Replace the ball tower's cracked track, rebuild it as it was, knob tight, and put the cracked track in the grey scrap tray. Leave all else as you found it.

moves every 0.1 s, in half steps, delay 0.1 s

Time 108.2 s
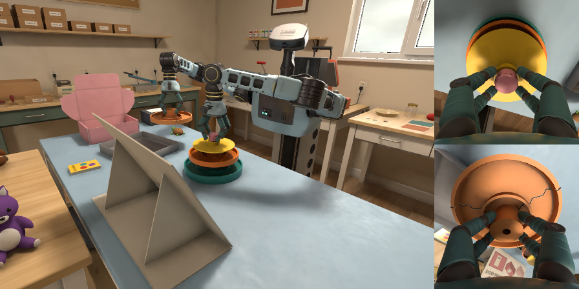C522 R447568522503598481599500513031t519477630i519525631m481523631r481475631e472532602 L497576462500600500403500522030t519523631i519477631m481477631r481523631e572532448

L504498500500354500500t500495500i500506500r500496501
L504498500500392500500t500495500i500505500m500504500r500496500
L504498500500444500500t500495500i500505500m500504500r500495500
L504500501500516500500t500495500i500505500r500495500
L502500501500576500500t500500499i500501500m500504501r500495500
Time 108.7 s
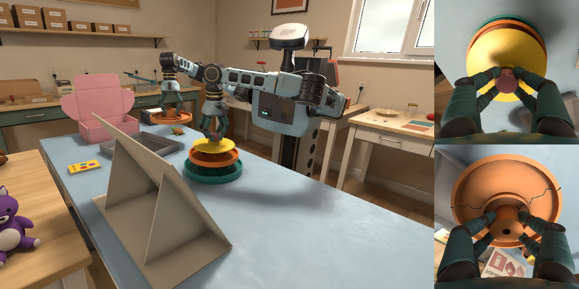C522 R447568522503598481599500513031t519477630i519525631m481523631r481475631e472532602 L497576462500600500413500450015t519516631i519484631m481483631r481517631e572530448

L502500501500616500500t500501500m500504501r500498500
L502500501500636500500m500504501r500500499
L504500501500642500500m500505500r500501500
L504500501500644500500m500502499r500499499
L504500501500646500500t500495498i500509497m500507497r500491497
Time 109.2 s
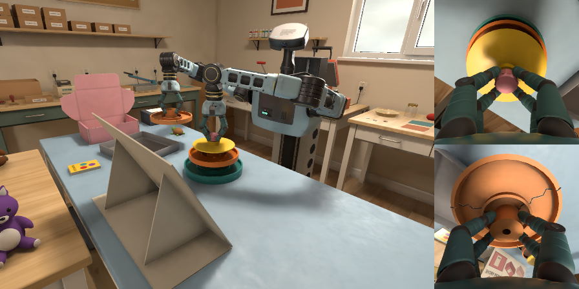C522 R447568522503598481599500513031t519477630i519525631m481523631r481475631e472532602 L497576462500600500401500515017t519516631i519483632m481487632r481516631e571532448

L502500501501646503500t500490496i500516494m500513494r500484494
L502500501502646501500t500488495i500521491m500517492r500481492
L503498499502646501500m500517492r500483493
L502498501500646500500
L502498501499646502500i500519492
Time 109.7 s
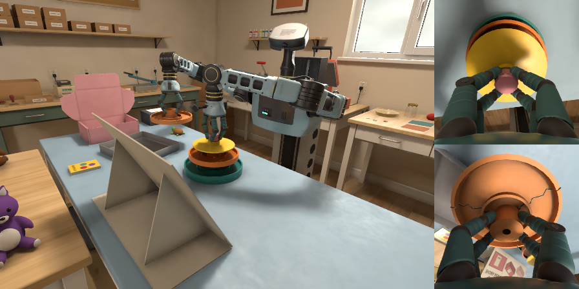C522 R447568522503598481599500513031t519477630i519525631m481523631r481475631e472532602 L497576462501600500457500590012t519512630i519485631m481489630r481512630e571535447

L501498503500646500500m500514493r500486494
L501498503502646501500
L501498503500646500500
L501498503502640501500
Rt499513496i501476491m501477492r501526490 L501498503500604500500m500515493r500485493
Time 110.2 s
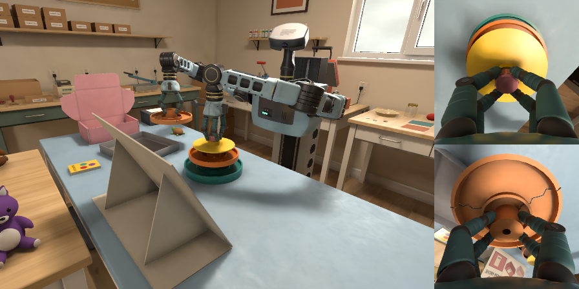C522 R447568522503598481599500513031t519477630i519525631m481523631r481475631e472532602 L497576461500600500551500586012t520512630i519485631m481490630r481511630e571537447

L501498503500562500500
Ri501476491m501477491r501526489
Ri501476491m501477491r501526490
hold
hold
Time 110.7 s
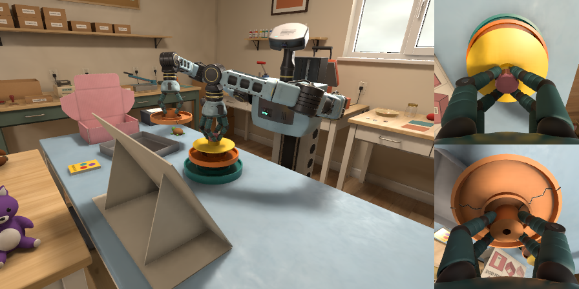C522 R447568522503598481599500513031t518477630i519525631m481524631r481475631e472532602 L497576461500600500584500555012t520512630i519485631m481491630r481511630e570538447

hold
L502498505500496500500t499496498i500513495m500507496r500492496
L502498505500494500500t499504500i500501498m500495499r500503499
L502498505500486500500t499510501i500493500m500487501r500511501
L503498503500458500500t499510501i500492500m500486501r500512501e499492504
L503498503500422500500t499499502i500499501m500501502r500500502
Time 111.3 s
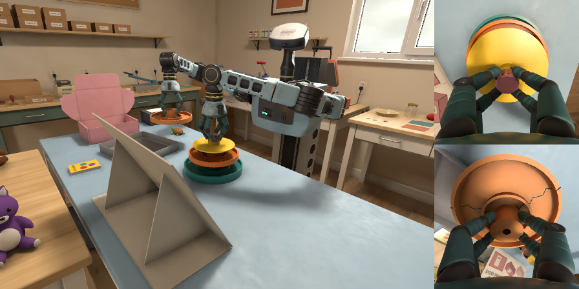C522 R447568522503598481599500513031t518477630i519525631m481524631r481475631e472532602 L497576461500600500581500558021t519518630i519481631m481484630r481515630e570538447

L504498501500396500500t499497501i500499500m500503501r500502501
L503498499500388500500t500496500r500501500
L503498499500414500500t500494500
L504498500500456500500
L504498501500516500500t500499500i500501500m500503499r500499500
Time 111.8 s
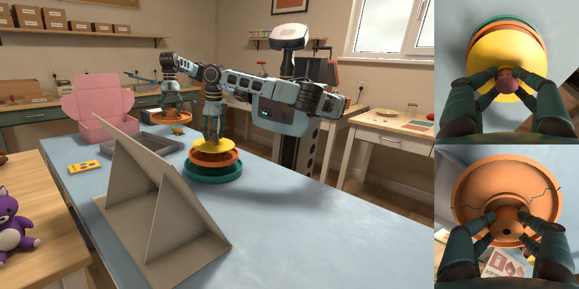C522 R447568522503598481599500513031t518477630i519525631m481524631r481475631e472532602 L497576462501600500534500594020t519515632i519479631m481483632r481520631e570536447

L504500500500568500500t500497498i500508498m500511496r500492498
L504500500500604500500t500493496i500515495m500517493r500485495
L504500500502616501500t500489495i500517493m500519492r500482493
L504498501502590501500i500512495r500488495
Lt499494498i500506498m500511496r500494498
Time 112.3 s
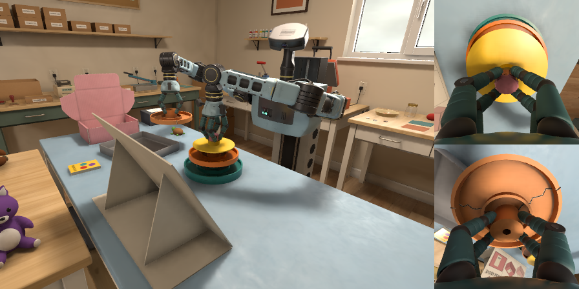C522 R447568522503598481599500513031t518477630i519525631m481524631r481475631e472532602 L497576461501600500577500564010t521513630i519487629m481487630r481513629e570537447

L504498501499524502500t498494497i500508497m500512495r500492497
Lt497493497i500510496m500514494r500490496
Lt497491496i500512495m500516493r500488495
hold
hold
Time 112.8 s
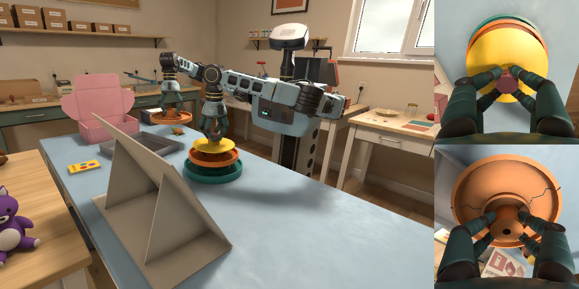C522 R447568522503598481599500513031t518477630i519525631m481524631r481475631e472532602 L497576461500600500583500556010t521513630i519486629m481488630r481513629e571537447

hold
R488504491500506500500 Lt498491496
R471510481500512500500 L503498503500500500500t498496498i500507497m500510495r500494497
R446520463500520500500 Lt498506500i500495500m500496499r500506500
R425528450499524502500e487486431 L503494503500498500500t498516501i500485502m500484501r500516502
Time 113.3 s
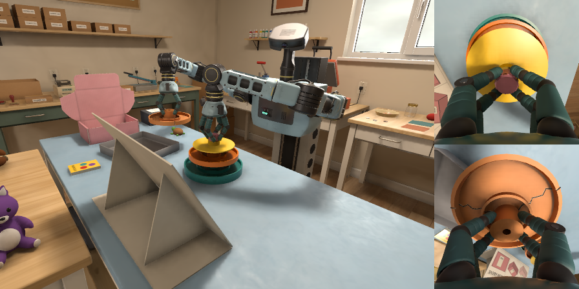C522 R443570520502598481600499509031t518477630i519525631m481524631r481475631e471532599 L497576461500600499582500557012t521514630i519485629m481487630r481514629e571537447

R407536440499528502500 L504474501t498518501i500484502m500482501r500518502
R395540433499528502500 L504454500i500487502m500483501
R391546427499530502500 L512434496t499505500m500492500
R392550428499530504500 L525428490500502500500m500497500r500502500e513458505
R412554439499528504500 L553444479i500499500e543458482
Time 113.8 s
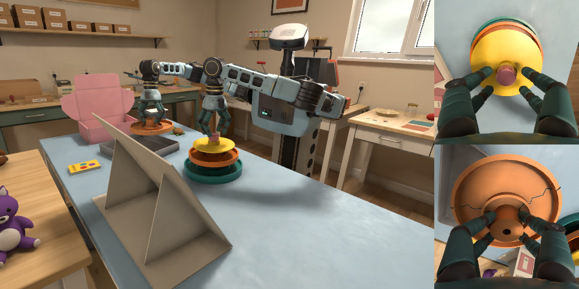C522 R423578507500598481599498490031t518477630i519525631m481524631r481475631e468532579 L498568461500600500582500557045t518531631i519469631m481469631r481531631e571533448

R434552454499524504500 L582466469m500501500e569470458
R463536473 L602488461
L609504460503502499500
R496506494499504504500 L591520468
L566530478501502498500
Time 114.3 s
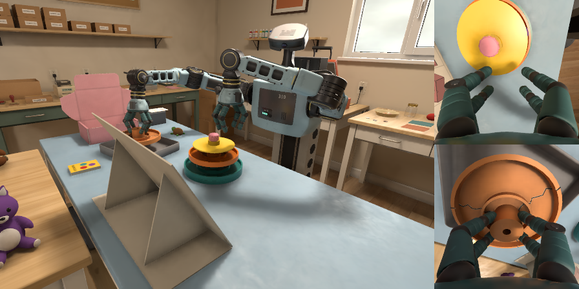C522 R414585501497598481598499480031t518477630i519525631m481524631r481475631e468536568 L513565455499600500583501556045t518531631i519469631m481469631r481531631e583530440

L539528487
hold
hold
hold
hold
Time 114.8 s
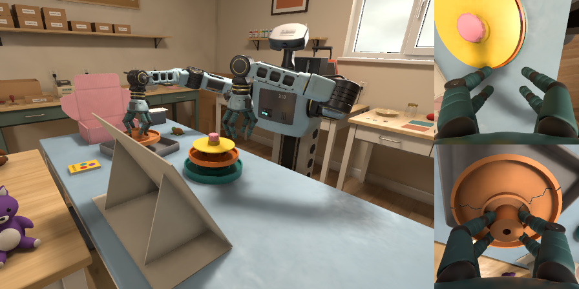C522 R414586501496598481598500479031t518477630i519525631m481524631r481475631e468536568 L519569453500600500583500555045t518531631i519469631m481469631r481531631e591533435

R504496501
hold
R500506500
R493524495
R492542493
R493552495
R499552497
R502546501
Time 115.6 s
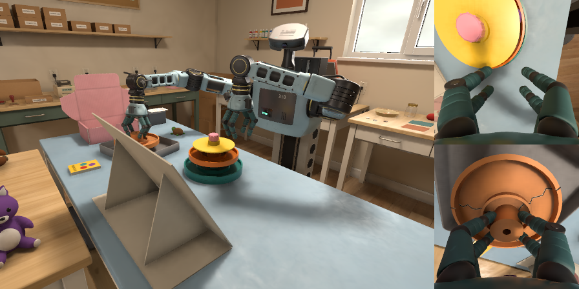C522 R412591500496598481598500479031t518477630i519525631m481524631r481475631e468539566 L519569453500600500583500555045t518531631i519469631m481469631r481531631e591533435

R504538501
R504530501
R504522501t500506498i500487496m500488496r500513496
R504514501t500499500i500499500m500499500r500501500
Rt500498500i500502500m500502500r500498500
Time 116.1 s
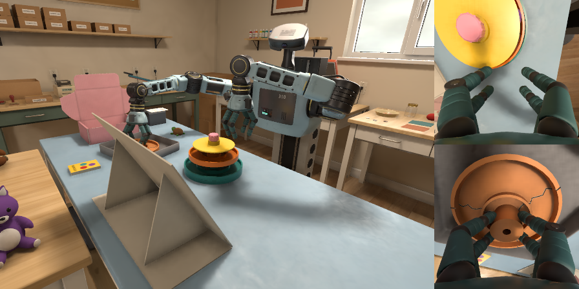C522 R412599500496598481598500479032t518477630i519525631m481524631r481475631e467542566 L519569453500600500583500555045t518531631i519469631m481469631r481531631e591533435

Rt500496500i500504500m500504500r500496500
Rt500493500i500507500m500508500r500493500
Rt500492500i500507500m500508500r500493500
Rt500495500i500504500m500505500r500497500
Ri500501500m500502500
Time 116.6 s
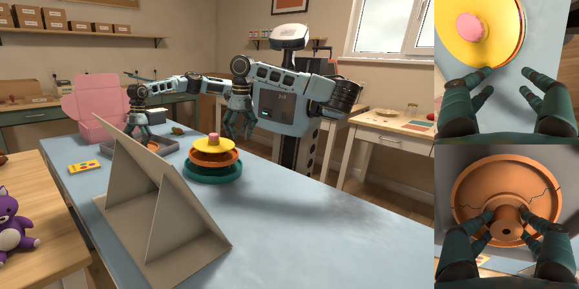C522 R412600500496598481598500479046t519469631i519531631m481531631r481468631e467542566 L519569453500600500583500555045t518531631i519469631m481469631r481531631e591533435

Rr500501500
Rt500500501
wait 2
R504472501t500492500i500508500m500508500r500492500
R504446501
R507416503m500507500
R514402507
R538404523i500502500
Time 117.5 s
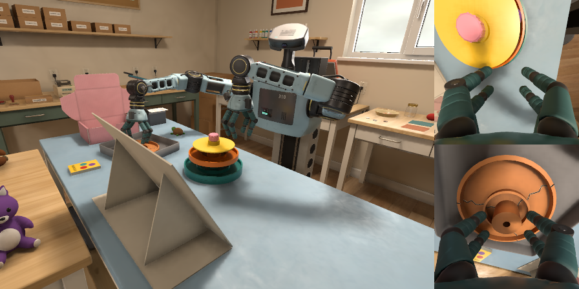C522 R412592500496598481598500479064t519460631i519540631m481540631r481460631e468538567 L519569453500600500583500555045t518531631i519469631m481469631r481531631e591533435

R564412541e504446576
R585420558
R597424566
R594434563
R579446551
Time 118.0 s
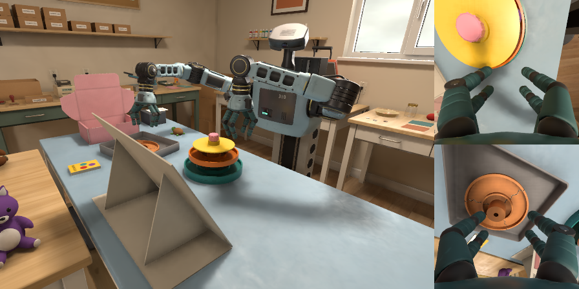C522 R423577507495598481598501479065t519459631i519541631m481541631r481459631e469530581 L519569453500600500583500555045t518531631i519469631m481469631r481531631e591533435

R554466533
hold
hold
R507496503
hold
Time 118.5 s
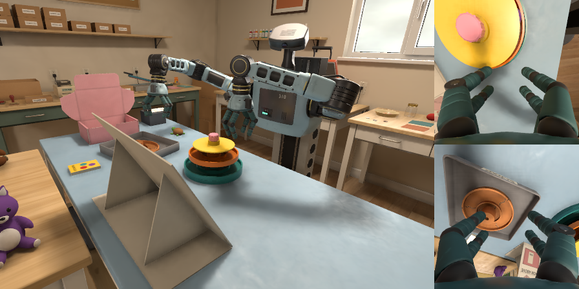C522 R433570514496598481598500479065t519459631i519541631m481541631r481459631e470529591 L519569453500600500583500555045t518531631i519469631m481469631r481531631e591533435

hold
L524492494t500506501i500494500m500494500r500506501
L547486488t500510501i500490500m500489500r500510501
L579476478t500509500m500490500r500510500e573488481
L602470472e592482481
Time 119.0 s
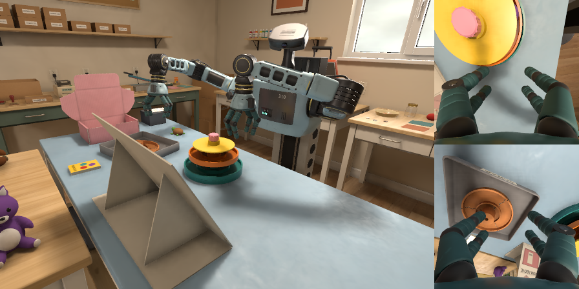C522 R433570514496598481598500479065t519459631i519541631m481541631r481459631e470529592 L522568452500600500583500555058t518538632i519463632m481463631r481537632e593533435

L616466469e609484483
L618466469
L604470473
L585476478
L555484484
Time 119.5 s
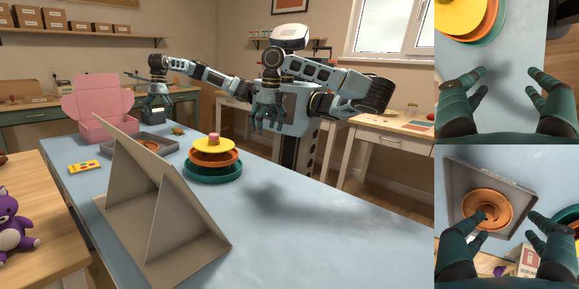C522 R433570514496598481598500479065t519459631i519541631m481541631r481459631e470529591 L543562447499600499583501555065t518541631i519460631m481459631r481541631e613531431

L531492492
hold
hold
hold
hold
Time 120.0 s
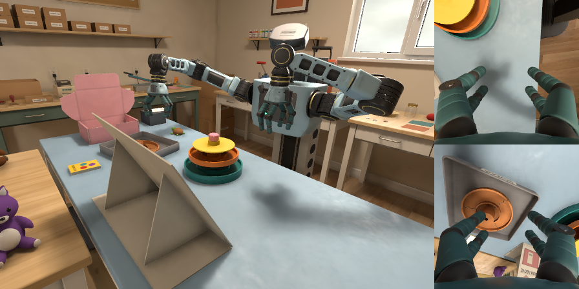C522 R433570514496598481598500479065t519459631i519541631m481541631r481459631e470529591 L548560445500600500583500555065t518541631i519460631m481459631r481541631e618532431

hold
hold
L502498501
hold
hold
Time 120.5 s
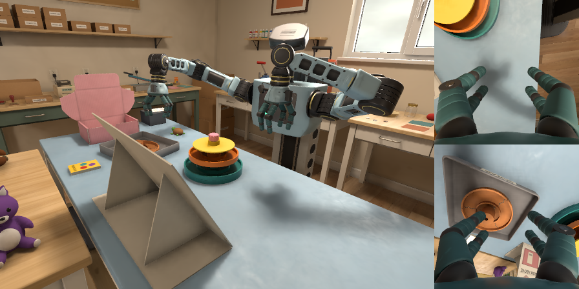C522 R433570514496598481598500479065t519459631i519541631m481541631r481459631e470529591 L548560445500600500583500555065t518541631i519460631m481459631r481541631e618532431

done
